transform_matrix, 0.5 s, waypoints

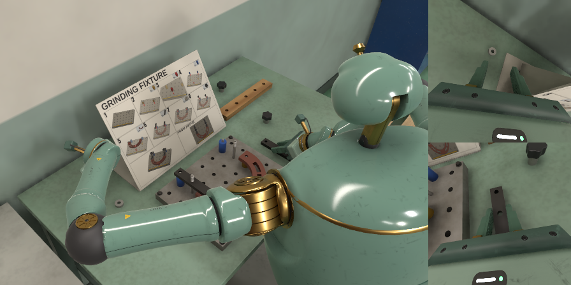R 483 -68 17, 66 37 -66, 49 -87 0, 27. L 510 530 103, 64 10 -76, 54 -76 36, 48. Base. Camera -333 489 960, 67 -26 -70, -33 -94 3
right matrix: 0.571 0.491 0.658 0.483 0.322 -0.871 0.371 -0.068 0.755 0.000 -0.656 0.017; gripper: 0.027
left matrix: 0.542 0.541 0.643 0.510 0.642 -0.760 0.099 0.530 0.542 0.359 -0.760 0.103; gripper: 0.048
base: 0.000 0.000 0.000

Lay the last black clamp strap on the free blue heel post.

right matrix: 0.575 0.491 0.655 0.483 0.324 -0.871 0.369 -0.068 0.751 0.000 -0.660 0.016; gripper: 0.001
left matrix: 0.645 0.144 0.751 0.561 0.124 -0.989 0.083 0.555 0.754 0.039 -0.655 0.068
